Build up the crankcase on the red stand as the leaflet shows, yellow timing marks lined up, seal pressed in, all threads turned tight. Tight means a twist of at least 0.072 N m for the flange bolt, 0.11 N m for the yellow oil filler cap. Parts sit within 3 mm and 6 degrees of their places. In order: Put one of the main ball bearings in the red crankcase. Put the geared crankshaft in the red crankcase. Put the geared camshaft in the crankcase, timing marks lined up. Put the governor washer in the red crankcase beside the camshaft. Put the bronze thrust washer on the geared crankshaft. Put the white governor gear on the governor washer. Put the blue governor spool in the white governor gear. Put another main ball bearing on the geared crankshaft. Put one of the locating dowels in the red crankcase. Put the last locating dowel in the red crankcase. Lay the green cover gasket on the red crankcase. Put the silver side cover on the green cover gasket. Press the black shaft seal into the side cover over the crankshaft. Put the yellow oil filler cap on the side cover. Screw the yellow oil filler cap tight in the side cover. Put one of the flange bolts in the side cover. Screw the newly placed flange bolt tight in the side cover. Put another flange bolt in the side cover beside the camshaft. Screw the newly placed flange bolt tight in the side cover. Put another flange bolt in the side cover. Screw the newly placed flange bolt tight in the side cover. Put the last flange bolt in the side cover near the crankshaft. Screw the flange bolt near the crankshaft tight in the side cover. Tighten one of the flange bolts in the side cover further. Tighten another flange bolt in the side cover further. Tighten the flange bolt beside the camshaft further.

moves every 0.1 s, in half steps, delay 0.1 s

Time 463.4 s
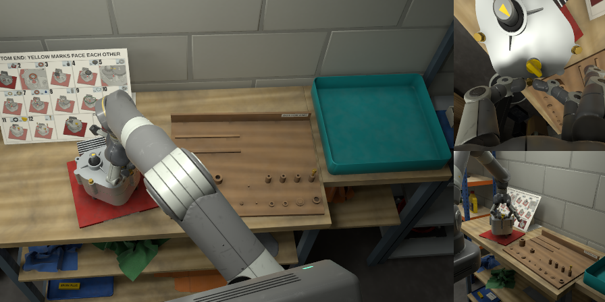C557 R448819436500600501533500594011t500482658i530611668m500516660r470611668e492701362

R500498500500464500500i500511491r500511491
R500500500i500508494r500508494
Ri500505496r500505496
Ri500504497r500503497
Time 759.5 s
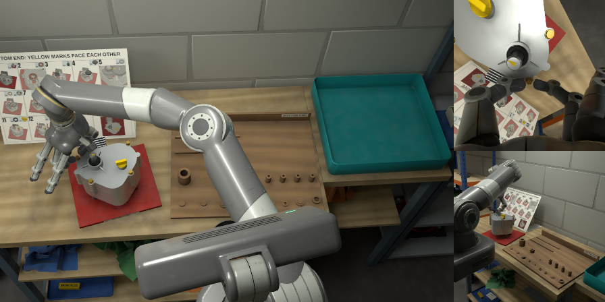C557 R410819447500600500438500421013t500481658i530623659m500517660r470624657e502735414

R500504500500422500500
R502504501500406500500e501504502
R502504501500406500500
R502502501500436500500
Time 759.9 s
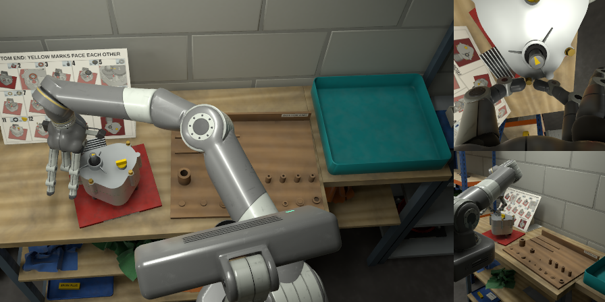C557 R410820447500600500500500400013t500481658i530623659m500517660r470624657e502736414

R500500500500474500500
Ri500503497
hold
Rt500502500i500502498m500498500
Rt500505500m500495500
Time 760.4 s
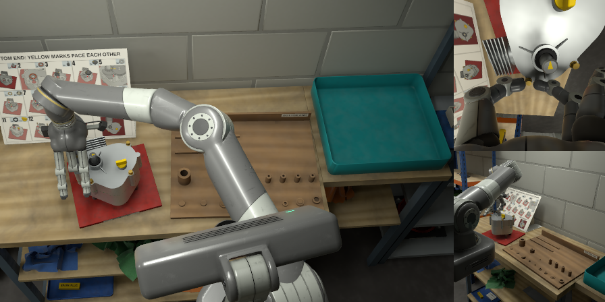C557 R410820447500600500511500401013t500481658i530623659m500517660r470624657e502736414

Rt500505500m500495500
Rt500504500m500495500
Rt500499500m500495500
R500502500t500500499m500498499
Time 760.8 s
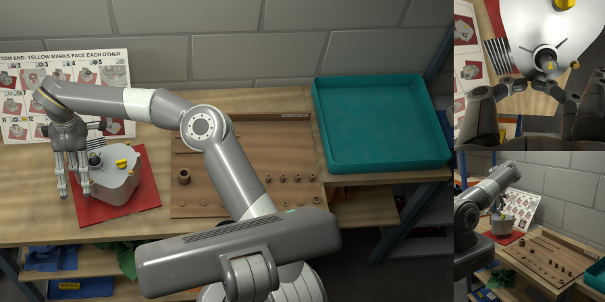C557 R410820447500600500511500401004t500484658i530622660m500511661r470624657e502736414

R500502500t500506496i500500499m500489493r500496503
Rt500505498i500498501m500494496r500494505
Rt500505498i500499501m500493496
Rt500505497i500501499m500492495r500495504
Rt500506497i500502499m500491495r500495504
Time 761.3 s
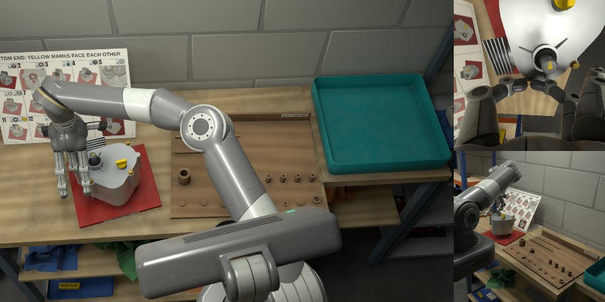C557 R410820447500600500511500401004t500485658i530617664m500512660r470619661e502736414

Rm500490495r500495504
Ri500498501m500489494r500495504
Rt500507496r500496503
Rm500488493r500496502
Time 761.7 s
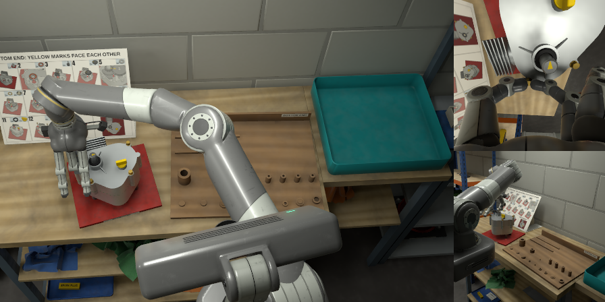C557 R410820447500600500511500401004t500485658i530615665m500512660r470613666e502736414

hold
Rt500508495i500504497m500486492r500498502
hold
R500508500500502500500t500510495i500504497m500485491r500497502
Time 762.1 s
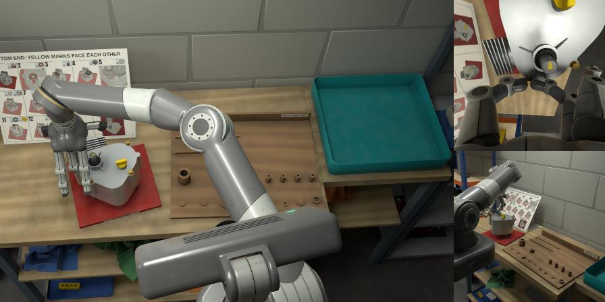C557 R410820447500600500511500401004t500485658i530611668m500512660r470610668e502736414

R500516500500506500500i500503498m500484490r500498501
R500518500500518500500e501512504
R500518500501532498500t500511494i500501499m500482490r500498501e501514504
R500518500499540498500m500482490r500497502
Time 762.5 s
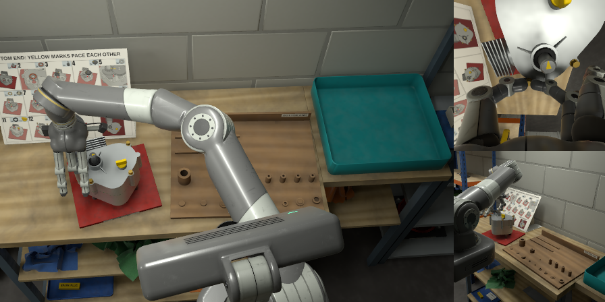C557 R410820447499600500501500400003t500485658i530614666m500511659r470608670e502737414

R500514500498542499500t500511494r500496502
R499512502500542500500i500497502m500482490
R499512502500542500500i500495503r500497501
R499510502500542500500t500508497m500486494
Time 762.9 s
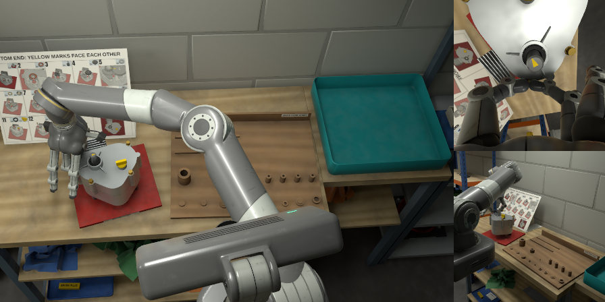C557 R410821447500600500469500405000t500487656i530612667m500509658r470603672e502737414

R499512502500542500500t500506498m500489496r500501499
R499512502499542498500t500504499i500498501m500493497r500504498e500510500
R499512504498540499500t500501500i500501499m500496499r500507497
R499512504500528500500i500504497m500497500r500508495
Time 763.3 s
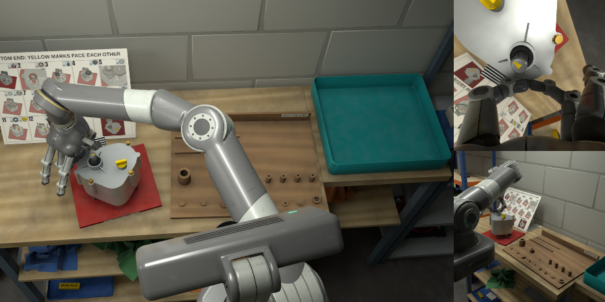C557 R410821446500600500441500419000t500487656i530607670m500509658r470605671e502737414

R499510504500512500500t500501501i500507496r500507495
Ri500506496r500506496
Ri500504497r500505497
Ri500503497r500503498
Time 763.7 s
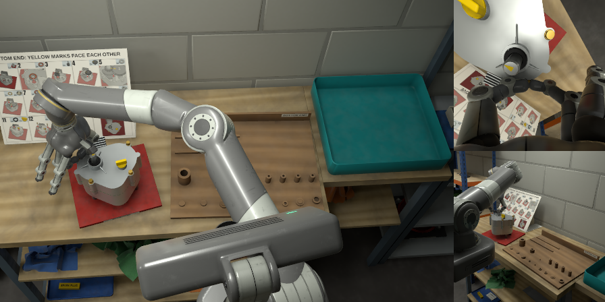C557 R410821447499600500434500425000t500487656i530614666m500510659r470614665e503737414

R499506504t500501500i500501499m500497499
R499498504501498498500i500499501m500499500r500499500
R499490504501496498500t500499500m500501500r500499501
R499486504500494500500t500498500m500502500
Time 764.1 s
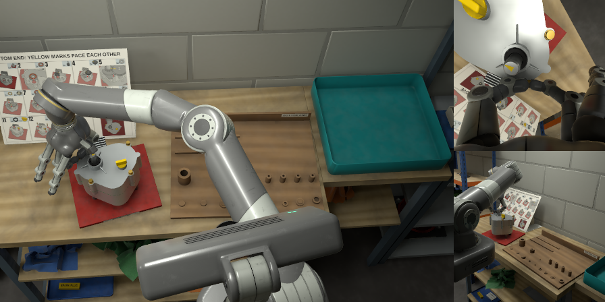C557 R410821447500600500435500424001t500486657i530615664m500510659r470615664e502737414

R499484504499492502500t500497499i500499501m500503499
Rt500497499m500503499
hold
Rt500499500
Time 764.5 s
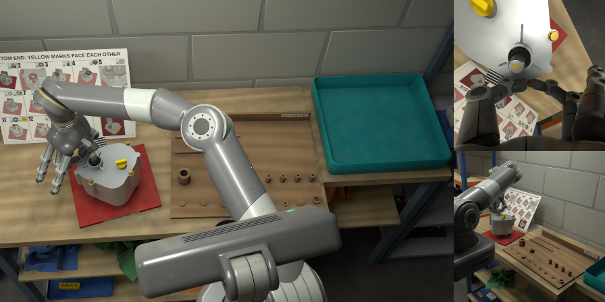C557 R411821447500600500438500422007t500483656i530614666m500514661r470615665e503736414

Rm500500497
R496488499499496502500
R496488499499474502500m500500496
R496490499499450502500m500499496
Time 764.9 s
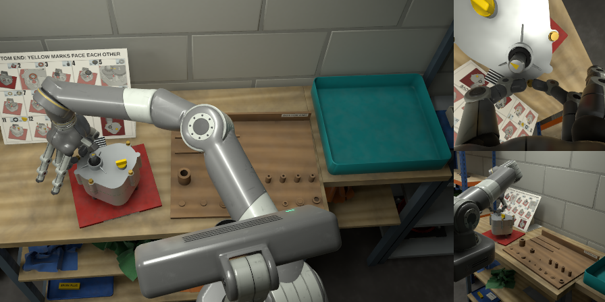C557 R411821447501600500441500419009t500483656i530614666m500515661r470615665e502736414

R496490499499440502500m500499496e500500500
R500498500500444500500t500500501i500504496m500501501r500504497e501506502
R502504501500466500500t500499501i500507494r500507494
R500502500t500499501i500508493m500502503r500507494
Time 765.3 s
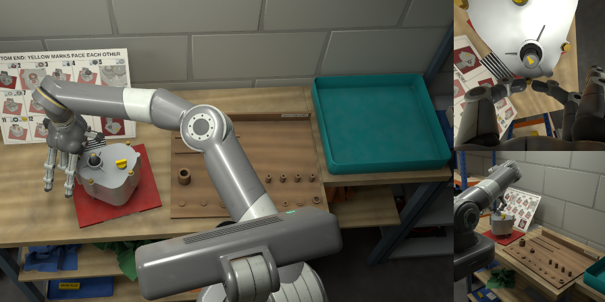C557 R410820447500600500478500402009t500483657i530616664m500515658r470617664e503736414

Rt500499501i500507495r500506495
R500500500500500500500m500501501
Ri500502498
hold
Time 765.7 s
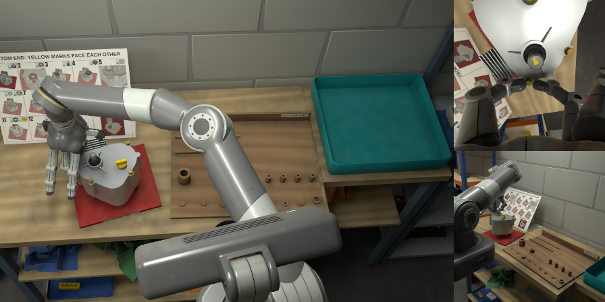C557 R410820447500600500480500402011t500482658i530624657m500516660r470624657e502736414

Rt500504500i500501499m500496500
Rt500505500m500495500
Rm500495500
Rt500504500m500495500
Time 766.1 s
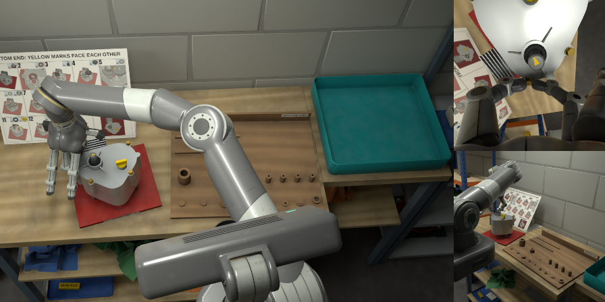C557 R410820447500600500480500402005t500485658i530625656m500513660r470624657e502736414

Rt500499500m500499500
Rt500505496i500496504m500490494r500498501
Rt500511493i500493506m500481488r500495504
Rt500515490i500493506m500476483r500493506
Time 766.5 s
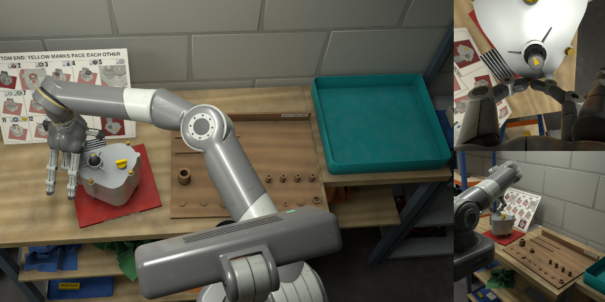C557 R410820447500600500480500402002t500486657i530623658m500511660r470622659e502736414

Ri500492506m500476484r500492506
Rt500514492i500492506m500481488r500492506
Ri500492506r500492506
Rt500512495i500492505r500492505
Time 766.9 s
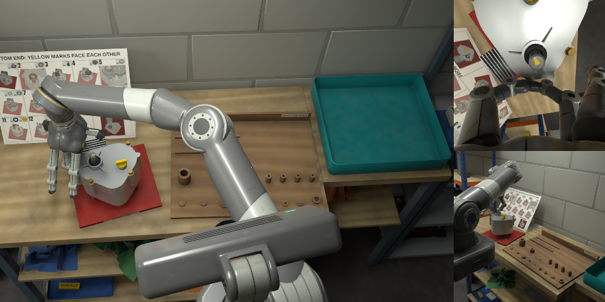C557 R410820447500600500480500402000t500490654i530613666m500504656r470613666e502736414

Rt500512494i500492505m500481488r500492505
Ri500492505r500492505
Rt500513493i500492504m500480487r500492504
Rr500494503
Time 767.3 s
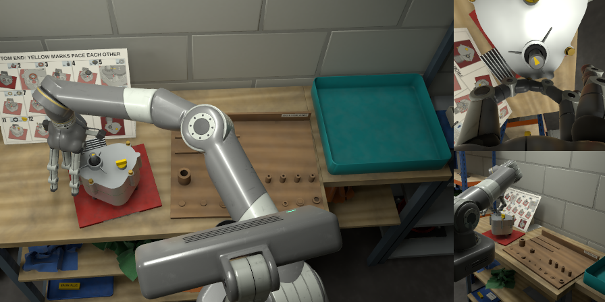C557 R410819447500600500480500402000t500490655i530604672m500505657r470604672e502736414

Ri500496502r500496502
R501506498i500495502m500479486r500496502
R501514498500504500500t500514492
R501520498500510500500
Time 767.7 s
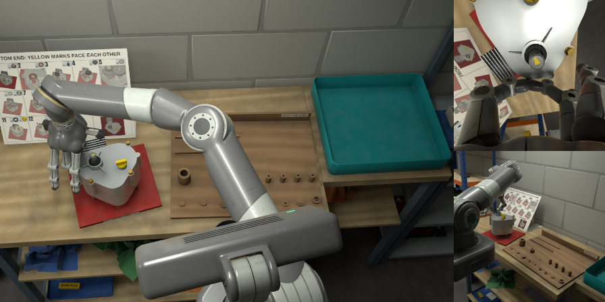C557 R410820447499600500478500402000t500490655i530596676m500504657r470597676e503736414

R500522500500522500500r500498500
R500518500499536498500t500512494
R500514500499542498500t500511496m500480489
R500514500500542500500m500480489
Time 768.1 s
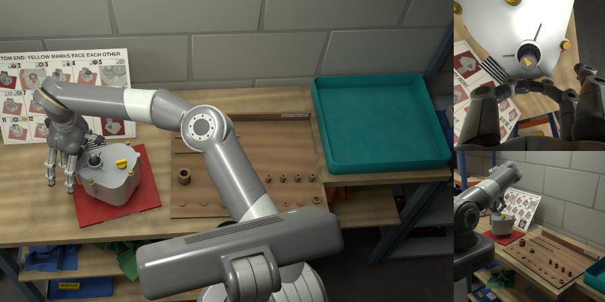C557 R410820447500600500456500410000t500492652i530595676m500505656r470594676e502736414

R502514501500542500500e501508504
R501514502501542498500e499514504
R501516502499542498500e498510501
R501516502498542499500m500479487e499506502
